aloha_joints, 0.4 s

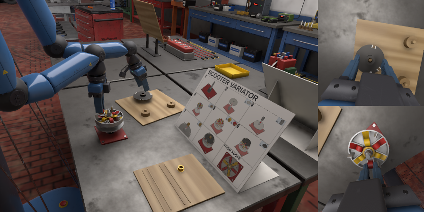R joints -45 1 101 0 -102 61, 334 39 121, 0 0 -100, -28 -96 0, 14. L joints 9 10 81 -3 -71 11, 563 307 85, 33 11 -94, 33 -94 0, 60. Torso joints 815. Base. Camera 355 -810 599, 23 84 -49, 97 -24 4
[0.162, 0.170, 1.411, -0.059, -1.235, 0.186, 0.64, -0.788, 0.014, 1.756, 0.000, -1.772, 1.070, 0.15, 0.815, 0.000, 0.000, 0.000]

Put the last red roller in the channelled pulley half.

[0.162, 0.170, 1.411, -0.059, -1.236, 0.186, 0.64, -0.792, 0.018, 1.722, -0.001, -1.742, 1.109, 0.10, 0.815, 0.000, 0.000, 0.000]
